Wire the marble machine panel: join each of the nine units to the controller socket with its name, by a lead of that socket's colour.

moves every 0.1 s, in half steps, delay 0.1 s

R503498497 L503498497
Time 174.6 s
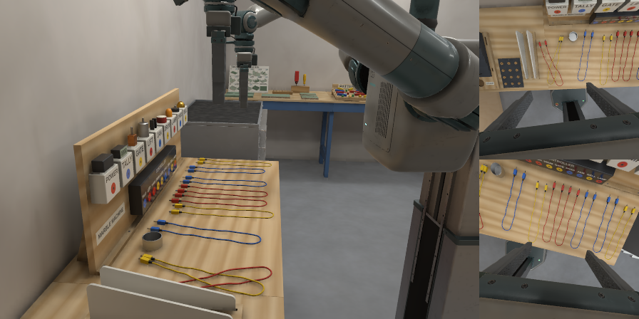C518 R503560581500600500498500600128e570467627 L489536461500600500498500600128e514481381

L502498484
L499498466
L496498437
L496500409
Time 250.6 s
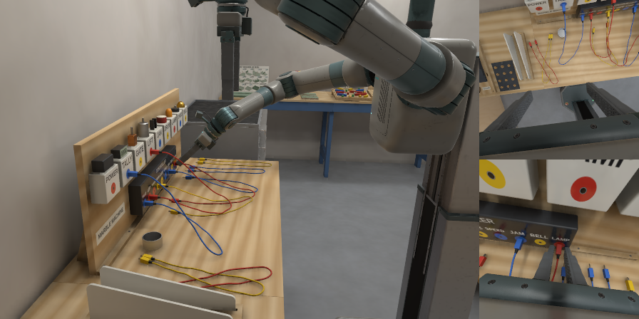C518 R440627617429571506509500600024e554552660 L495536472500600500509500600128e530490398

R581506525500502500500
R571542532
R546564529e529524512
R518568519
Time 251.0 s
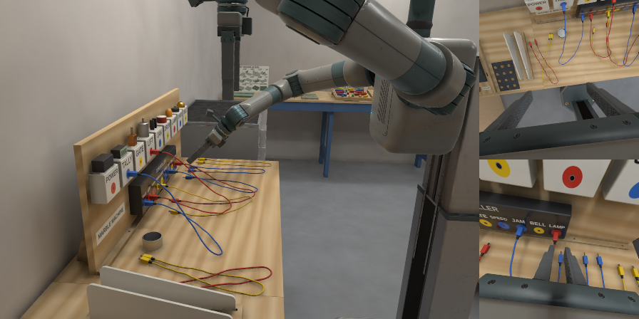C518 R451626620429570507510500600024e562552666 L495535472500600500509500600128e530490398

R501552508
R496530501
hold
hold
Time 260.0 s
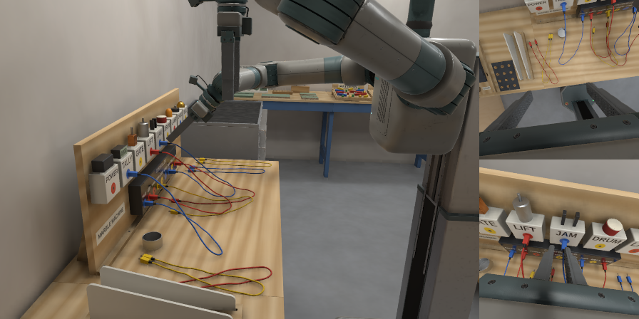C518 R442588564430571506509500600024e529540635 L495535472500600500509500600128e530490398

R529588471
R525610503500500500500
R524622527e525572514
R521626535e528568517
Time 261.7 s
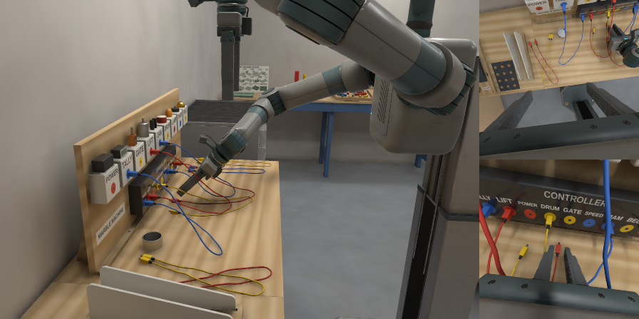C518 R448637564430571507509500600024e535566632 L495536472500600500509500600128e530490398

R481530501
R481534501500502500500
R486532502
R490528502
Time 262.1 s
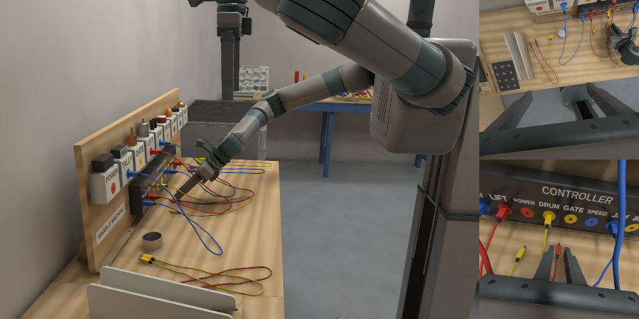C518 R445641564430571507510500599024e535568629 L495536472500600500509500600128e530490398

R496518501
hold
hold
hold
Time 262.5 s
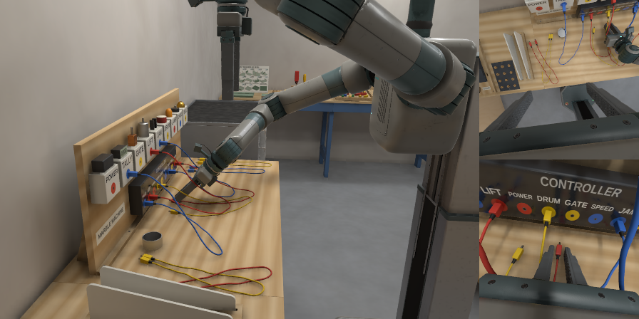C518 R444644565430571508511500599024e535571628 L495536472500600500509500600128e530490398

hold
R500502500500500500476
hold
hold
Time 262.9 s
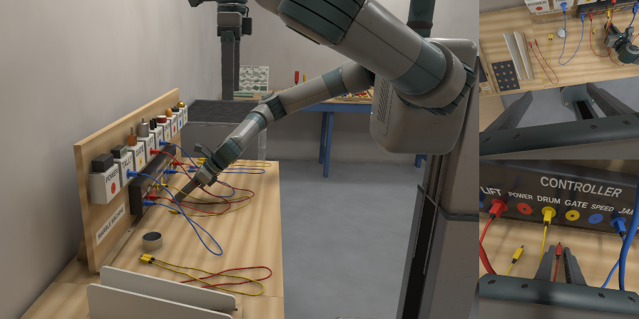C518 R444644564430571507510500599012e535571628 L495536472500600500509500600128e530490398

hold
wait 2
R513480501e496486506
R524454501e496474517
R538416498e497458529
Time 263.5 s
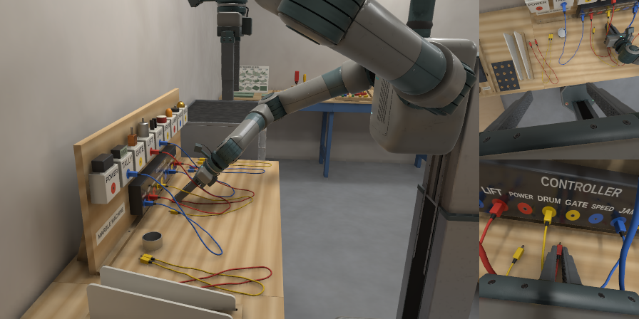C518 R445644564430571508511500599012e535571628 L495536472500600500509500600128e530490398

R547386498e497446536
R552368496e495436536
R550360497e494432533
R550358497e492430529
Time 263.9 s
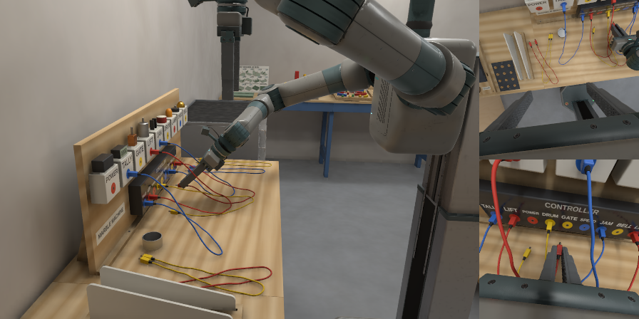C518 R451627564430571507510500599012e535563633 L495535472500600500509500600128e530490398

R549358498e493430526
R548358507500500500500e497424529
R549364521
R546384555
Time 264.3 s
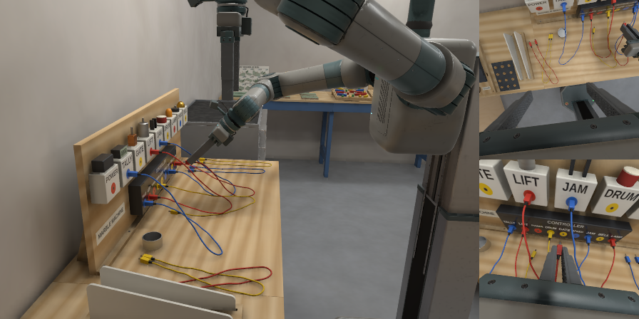C518 R459605564430571507510500599012e534552638 L495536472500600500509500600128e530490398

R540412589
R532446621500498500500e578456598
R524472639
R519488648
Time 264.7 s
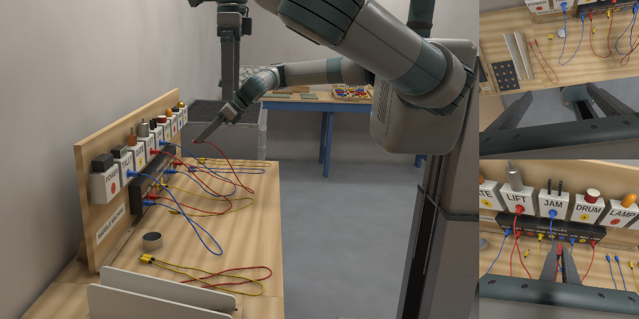C518 R464591577429570507510500600012e541542650 L495536472500600500509500600128e530490398

R517496649
R512498648e612482586
R504498643e605478574
R478502632
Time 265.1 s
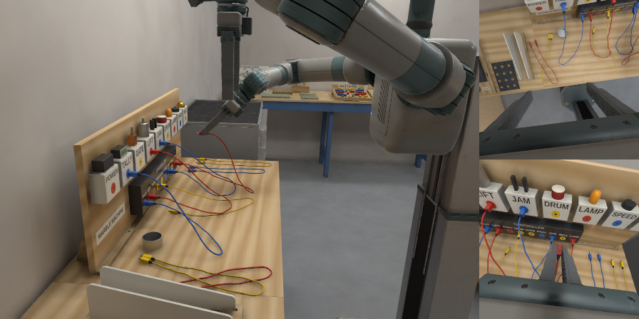C518 R467591601429571506509500600012e558539666 L495535472500600500509500600128e530490398

R451506613
R435510580
R436508550
R457504522
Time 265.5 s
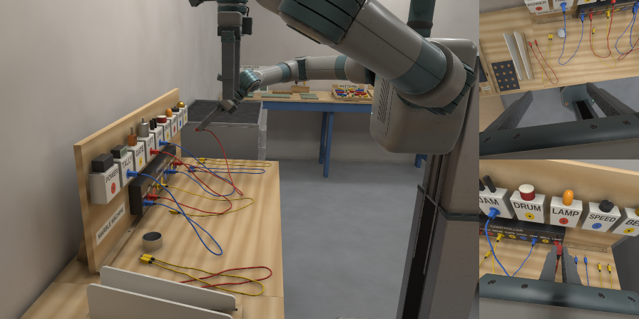C518 R459592618430571506509501600012e568537673 L495535472500600500509500600128e530490398

hold
hold
hold
R502498499
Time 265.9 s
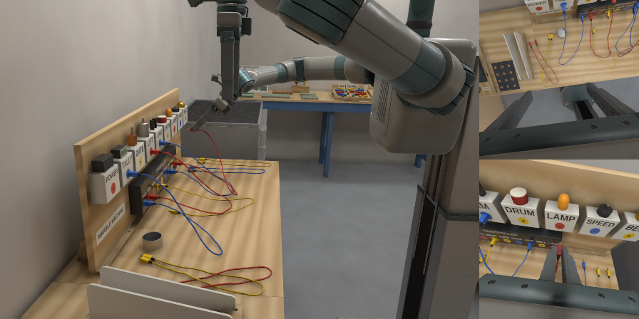C518 R455592620429571506509500600012e567537672 L495536472500600500509500600128e530490398

hold
R490500497
R470498495501498497500
R450498494500498496500
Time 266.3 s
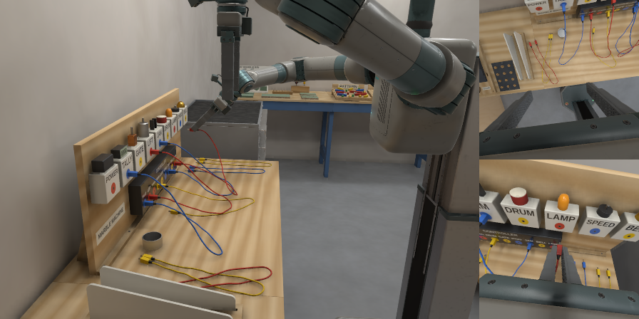C518 R454593620429571506509500600012e567537672 L495536472500600500509500600128e530490398

R436496498
R435498500e451494468
R442498502
R451498502
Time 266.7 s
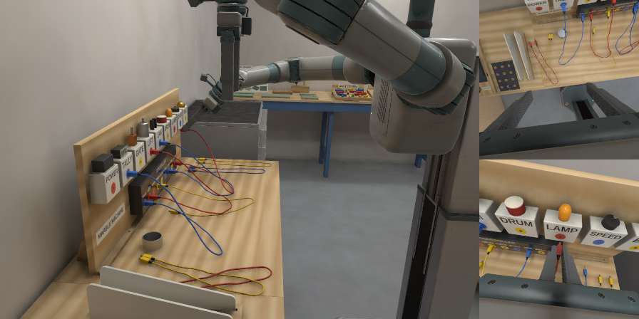C518 R445593620431572506508500600012e560537668 L495536472500600500509500600128e530490398

R460498503
R465498503
hold
hold
